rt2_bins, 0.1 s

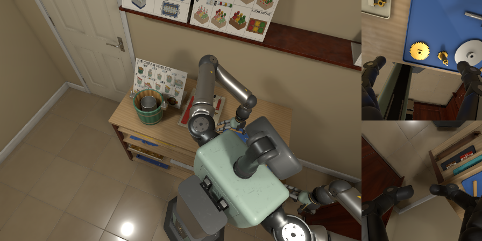R 376 -264 221, -1 0 -100, -9 100 0, 22, tips 0 -20 128, 23 103 129, 0 19 130, -23 102 130. L 402 255 200, 0 0 -100, 70 -72 0, 113, tips 0 66 145, 23 -102 129, 0 -64 147, -23 -102 129. Base. Camera -261 -51 1327, 32 42 -85, 82 -57 3

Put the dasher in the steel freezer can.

0 128 128 128 128 128 128 212 128 128 128 128 128 128 128 128 128 128 128 128 133 127 123 128 128 164 62 128 127 128 128 128 128 128 131 128 128 128 128 128 128 128
